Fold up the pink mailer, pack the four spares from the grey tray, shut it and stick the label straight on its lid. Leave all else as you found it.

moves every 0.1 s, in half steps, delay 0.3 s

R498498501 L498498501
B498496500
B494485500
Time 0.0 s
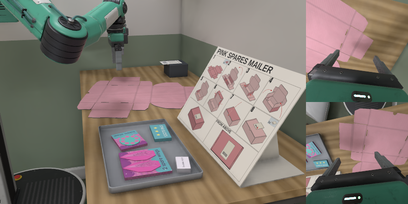C522 R467571513500600500475500597110e445531425 L458576606499600500475500597110e381556643

B489470500
B484458500
B481452500
B481450500
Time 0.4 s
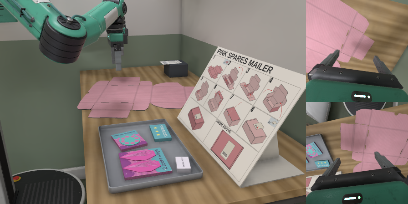C522 R466571508500600499475501597110e444531418 L457577601499600499474501597110e380556636

B482452500
B485461500
B489472500
B495486500
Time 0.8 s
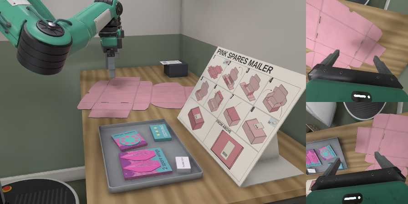C522 R464571482500600500475500597110e442531395 L455576576499600500475499597110e378556613

hold
hold
hold
hold
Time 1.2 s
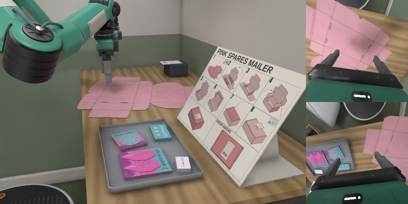C522 R463571475500600500475500597110e441532387 L454576568499600500475500597110e377556605

hold
hold
hold
hold
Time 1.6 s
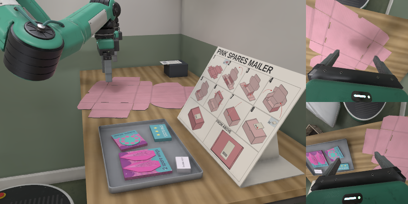C522 R463571475500600500475500597110e441531387 L454576569499600500475500597110e377556605

hold
hold
R496498501
R493500504503502503500
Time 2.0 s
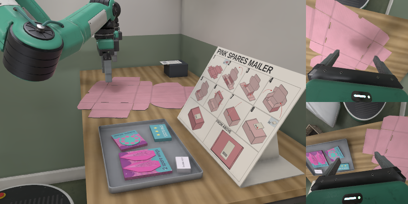C522 R463571475500600500475500597110e441531387 L454576568499600500475500597110e377556605

R487502512508504506500
R479502521513508509500e496504499
R471502530517510514500e496504499
R465500538520514519500e494508500
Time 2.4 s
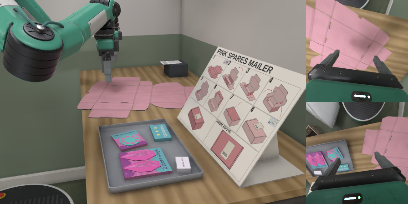C522 R462571477498600503477497597110e440532387 L454576568499600500475500597110e377556605

R457496546525518522500e491512498
R453492552529522527500e489512497
R448486557531526534500e484514496
R446476562533530540500e482516497
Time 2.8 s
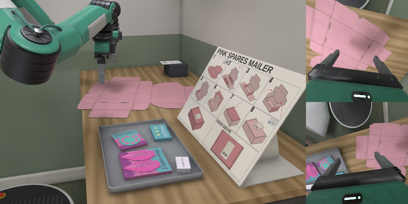C522 R454571485486597519489479597110e439534386 L454576568499600500475500597110e377556605

R447464566535534546500e482516495
R449450567536538552500e479518494
R457436567537544560500e475520493
R470424566535548569500e475520493
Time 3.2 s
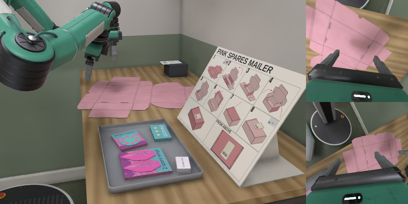C522 R443567499466581547520457588110e435537385 L454576568499600500475500597110e377556605

R485416561533550576500e473520493
R505410551533552582500e470520492
R527406540531554591500e468522491
R550410529529554598500e467524493
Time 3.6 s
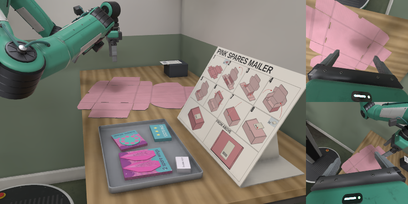C522 R437551513457544579570461560110e430541384 L454576568499600500475500597110e377556605

R573422514529554604500e465522494
R595442497528554608500e460522493
R609466480528554613500e458524492
R617496465527552617500e458524494
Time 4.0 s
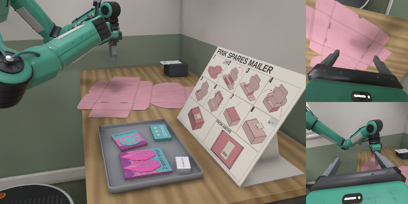C522 R448532520480498598596517520110e423545381 L454576568499600500475500597110e377556605

R621528451526552622500
R614558443526552622500
R602584438526552622500
R584604437525550620500
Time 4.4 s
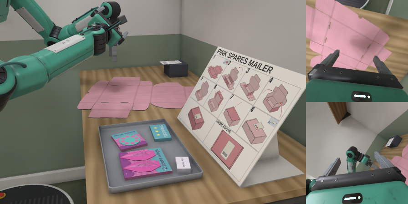C522 R473530513530483594550587500110e415549379 L454576568499600500475500597110e377556605

R566612443526550615500
R548612452525552610500e498518521
R533606463525552603500e511514530
R520594475523552598500e525510536
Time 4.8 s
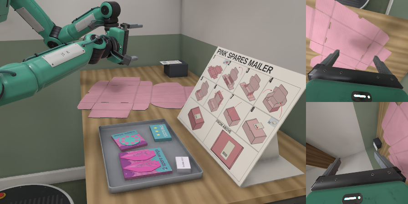C522 R493552499567513573464592517110e409552379 L454576568499600500475500597110e377556605

R507578489521552590500e535508542
R499564498516552583500e543506548
R490550503514550575500e548502548
R483536507510548568500e550498548
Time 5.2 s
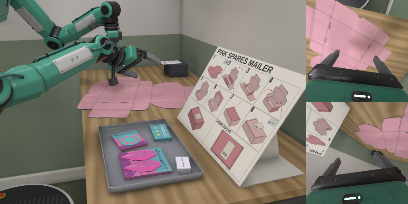C522 R498573493567553552426540554110e413555386 L454576568499600500475500597110e377556605

R477524507504548561500e550494550
R473514508498546557500e548490550
R469508507497542551500e543488548
R468500505495538545500e540488542
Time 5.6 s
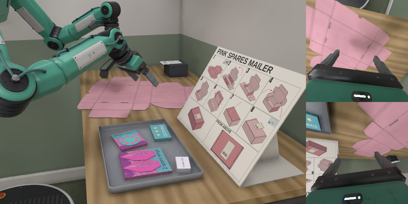C522 R495582495547581535443497582110e423554396 L454576568499600500475500597110e377556605

R468494503491534540500e537488541
R469490501488532535500e534486538
R469486501488528531500e531486534
R473484500489522526500e526488530
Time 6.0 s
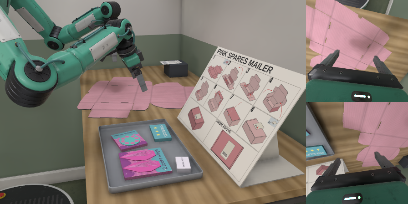C522 R489583496524595521474486596110e432552405 L454576568499600500475500597110e377556605

R477484499489518520500e523490527
R480484498490516516500e520490523
R485486498491512513500e516492518
R489488499492510509500e513492515
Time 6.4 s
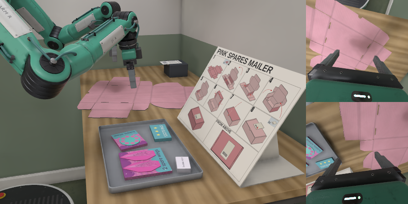C522 R483580496507599509495491599110e437549411 L454576569499600500475500597110e377556605

R491494498495506506500
R495496497499502502500
hold
hold
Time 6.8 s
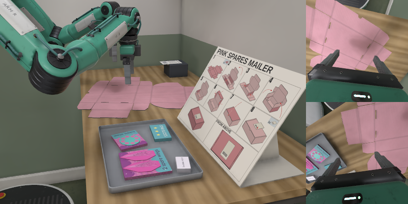C522 R480578496500600504503496600110e439548414 L454576569499600500475500597110e377556605

hold
hold
hold
R498496499
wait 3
R542518521500500500463 L479540485504516465500e432498545
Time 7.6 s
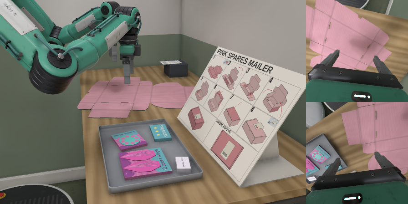C522 R480578496500600504504496600110e439548414 L454576568499600500475500597110e377556605

R586540543500500500460 L460580470508530431500e356506568
R596544555499500498460 L446592466509536420500
R598544554499500498460 L447578464509536424500
R598544550499500498460 L465544473505524453500
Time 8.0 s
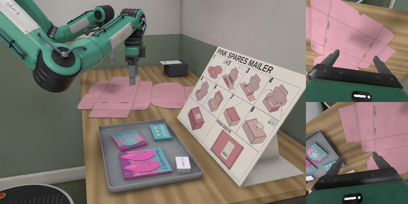C522 R490583500499600504504496600076e443546420 L450585565524597502485501599110e362557613

R595542545501500498463 L488512487501510483500
R560528526
R519508507
L495498497
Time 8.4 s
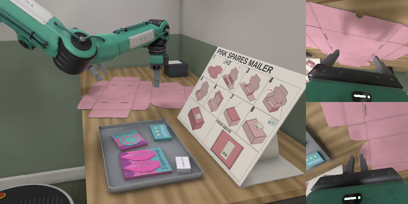C522 R512592511499600503504497600000e450539440 L443596560557582498504500600110e338557617

hold
hold
hold
hold
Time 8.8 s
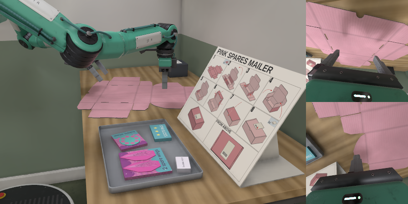C522 R514593512500600504504496600000e450538442 L443596560557582498504500600110e338557617

hold
L497496497
hold
L497498497
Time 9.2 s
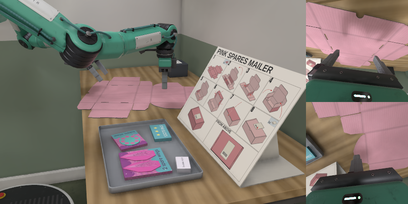C522 R514594513500600504504496600000e450539442 L443596560557582498504500600110e338557617

hold
hold
R506530479498500501500 L515538487499500482500
R515562460496500501500 L529576477498500465500
R516570457496502499500 L520580475499502469500
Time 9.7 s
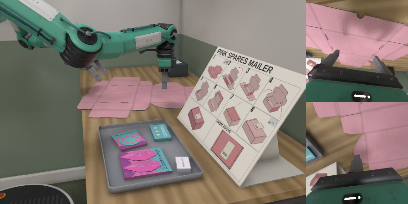C522 R514594512500600504504496600000e450539442 L443596560557582498504500600110e338557617

R514560464496502499500 L510562484501502481500
R508550477 L504548493
R503540489 L501536498
R501534496 L498530499
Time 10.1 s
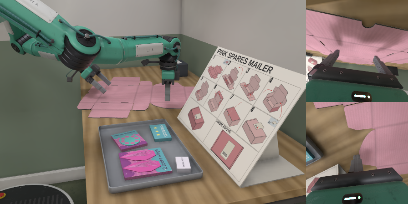C522 R518608504500600500505500600000e449540442 L448612556572569497504500600110e330563608

R500530500 L492530500
R501516502
hold
hold
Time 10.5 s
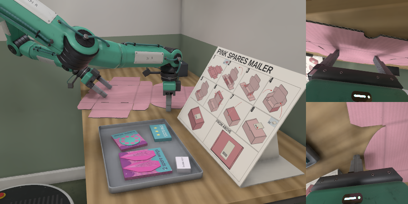C522 R518615503500600500505500600000e448541445 L448613555575566496504500600110e329564606

R502508506 L497526503
R502500512 L497524503
R502500522
R502496527
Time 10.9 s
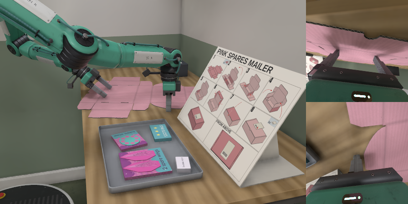C522 R518615503500600500505500600000e448541446 L448613555575566496504500600110e330564606

R499486523504498499500e505492503
R498476513510500499500
R498468515523500499500
R498466521535500498500
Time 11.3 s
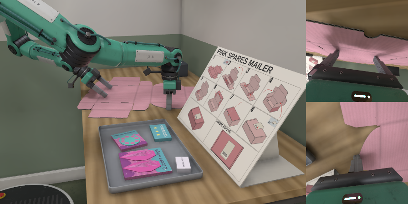C522 R519614507500600500504500600000e449539448 L449613556575566497504500600110e330564606

R497468526541500498500
R499474523546500499500
R497472503544500495500
R496472480543502491521
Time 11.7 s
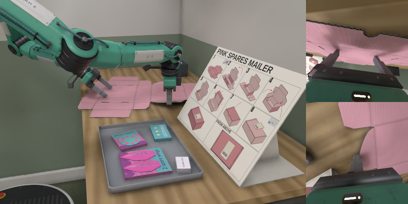C522 R519608510501598522505478597000e447543439 L449613555575566497505500600110e330564606

R493490477547506490500
R490508488554508486537
R488522508554512484500
R487526519547514484500
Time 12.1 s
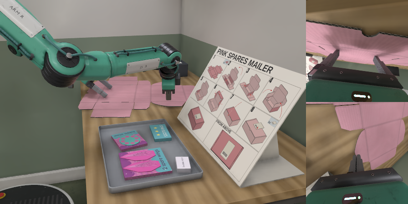C522 R518603508507584553504446584021e438552425 L449613556575566496504500600110e329564606

R490518516528510489500
R497506505510504497500
hold
hold
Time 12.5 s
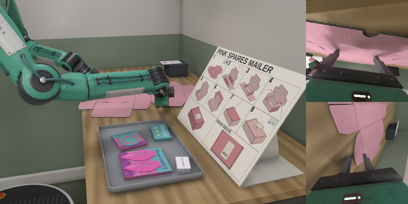C522 R515608510520562576503422562038e425562422 L449613555575566496504500600110e330564606

hold
hold
R505498496469492507483
R510494491438486516469
R517490487428486517500
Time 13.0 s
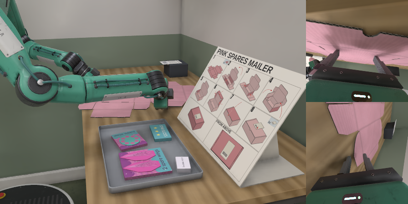C522 R516608511520561577503421562038e424562423 L449613555575566496504500600110e330564606

R514494485426486518483
R511500488425490514500
R507508494427496507500
R502518499449498503500
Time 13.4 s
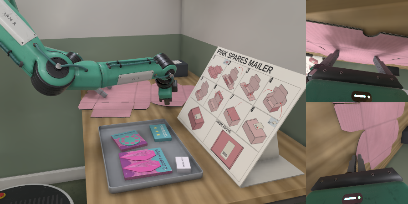C522 R518608508506589545503455589000e442548431 L449613555575566497504500600110e330564606

R501524502473498500500
R500530500487500500500
R499530502
R498518501
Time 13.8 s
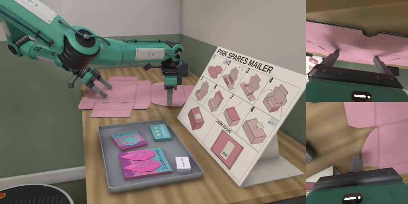C522 R519611508500600503501497600000e449539448 L449613556575566496504500600110e330564606

hold
hold
L506498500e519496509
L521476502e533494513
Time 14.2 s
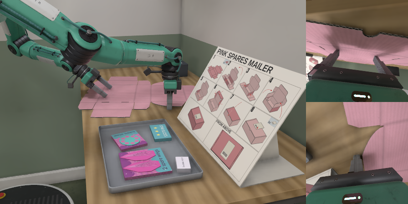C522 R519615508500600500501500600000e449539451 L449613555575566496504500600110e330564606

L553466503501498502500e554500505
L574474503
L589484505500498500500
L598490506500498500500
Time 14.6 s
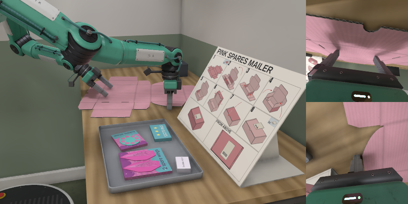C522 R519615508500600499501501600000e449539451 L452610556573568497504500600110e336564607

L602494507500498500500
L602494507500498500500
L600494507500498500500e591490477
L600494506500496500500e591484475
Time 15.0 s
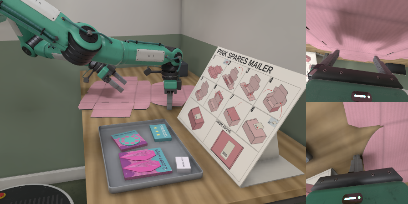C522 R519615508500600499501501600000e449539450 L473607557573568498502500600110e354565603

L600500506
L595506503
L578516502
L554528500
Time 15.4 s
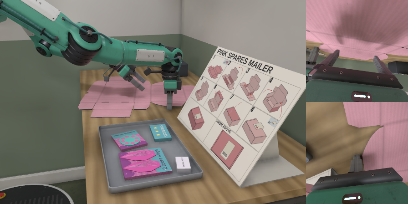C522 R519615508500600499501501600000e449539450 L496606559573568500500500600110e374562597

L527534500
L504532501
L496520501
hold
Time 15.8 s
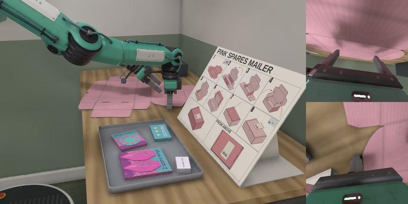C522 R519615508500600499501501600000e449539450 L512611559573568500500500600110e386559590

hold
R502502506
R503500510502498499500
R503498516
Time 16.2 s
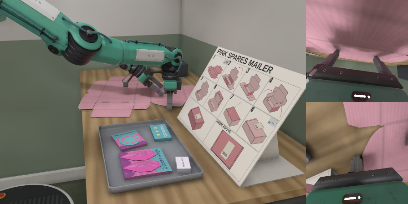C522 R519615508500600499501501600000e449539451 L513613559574567500500500600110e385560589

R499496519
R498488515502498501500
R498474515508498500500
R497468518523500499500
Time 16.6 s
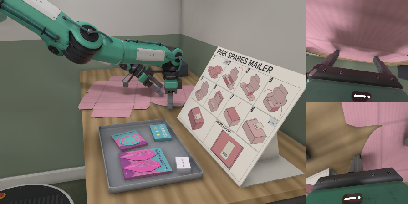C522 R520615510500600500500500600000e449537453 L513613559574567500500500600110e385560589

R496468522535500500500e496518453
R499472523542500500500
R498474520546500499500
R498472499545502497500
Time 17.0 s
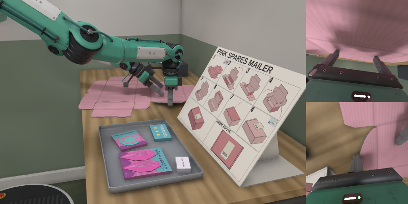C522 R520610513500599511500489599000e449540446 L513613559574567500500500600110e385560589

R496474478543502496521
R493490477548506492500
R490510488553508488535
R487524506554512486500
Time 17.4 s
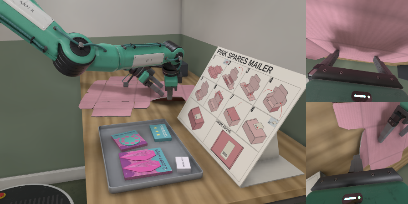C522 R520604514502591542500458591000e443547433 L513613560574567500500500600110e385560590

R487528519548514486500
R490520516529510491500
hold
R498500501
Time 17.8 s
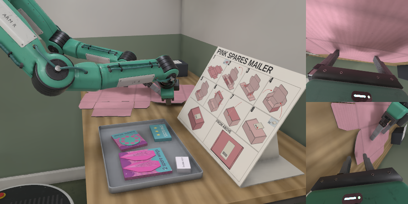C522 R517607513513567573500426568038e429559427 L513613559574567500500500600110e385560590

hold
hold
hold
R498502513
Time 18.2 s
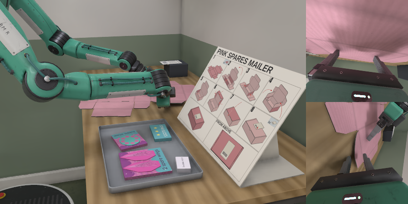C522 R517608515517561578500421561038e427561427 L513613559574567500500500600110e385560589

R499504525500498500496
R501502531
R499500532500500500493 L492508502
R497496530 L484488501
